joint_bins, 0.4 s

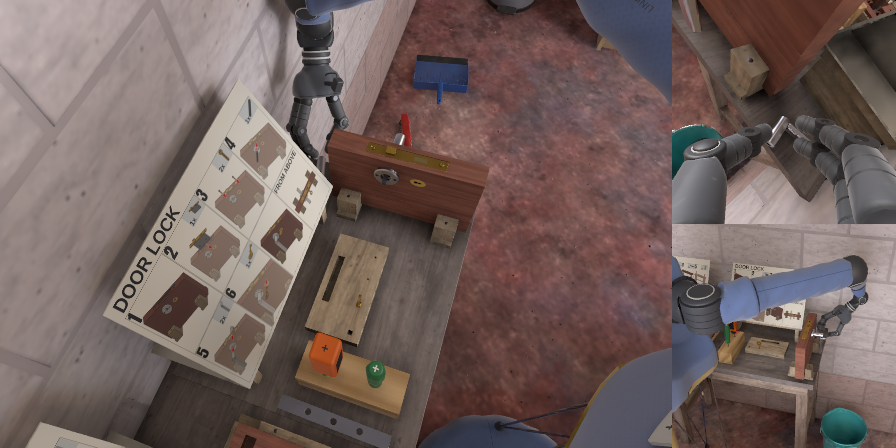R joints 95 33 -133 63 -57 61 51, 829 -314 862, -39 51 -76, 39 84 37, 27, tips 0 -26 177, 15 24 178, -15 24 178. Torso joints 753. Base. Camera 355 164 1769, 32 -34 -89, -79 -62 -5

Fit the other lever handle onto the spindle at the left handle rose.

132 135 150 151 113 82 42 46 128 128 128 128 128 128 128 128 128 131 128 128 128
